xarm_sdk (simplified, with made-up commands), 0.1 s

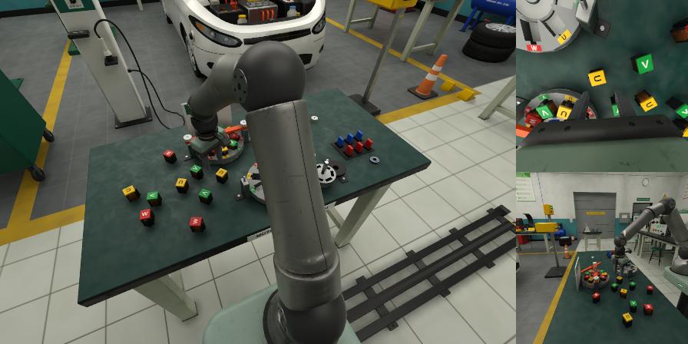R 568 40 94, 0 0 -100, -47 88 0, 47. Camera 4 119 671, 60 -26 -76, -40 -91 0
arm.set_servo_cartesian([568.3, 40.3, 94.2, 179.8, -0.1, -152.2])
arm.set_gripper_position(367)

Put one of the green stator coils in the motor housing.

arm.set_servo_cartesian([594.5, 83.4, 84.5, 179.9, -0.1, -145.7])
